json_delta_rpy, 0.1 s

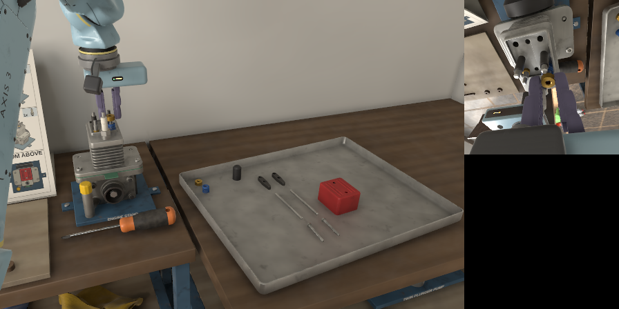R 557 -199 191, -1 0 -100, 0 -100 0, 14. Base. Camera -201 -146 507, 81 -33 -48, -36 -93 3

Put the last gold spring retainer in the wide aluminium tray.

{"arm": {"position": {"x": 0.3, "y": -3.5, "z": 5.3}, "rotation": {"roll": 0.0, "pitch": 0.0, "yaw": 0.2}, "grip": 0.00}}
